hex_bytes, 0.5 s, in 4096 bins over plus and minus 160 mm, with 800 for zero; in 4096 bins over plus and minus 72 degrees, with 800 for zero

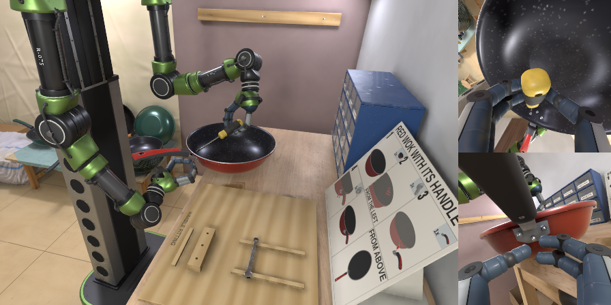R -114 515 844, 77 -34 53, 61 19 -77, 7, tips 0 -13 129, 12 14 131, -12 8 128. L 22 431 954, -41 91 4, 61 30 -73, 25, tips 0 21 144, 12 -21 145, -12 -21 146. Base. Camera 1439, 1 49 87, 100 -2 0

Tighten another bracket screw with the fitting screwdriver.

60479D6FF7D874671CEFC80080180D80080080080081380E8048027F881780A7F6EB8800800800800800800800800800800800800
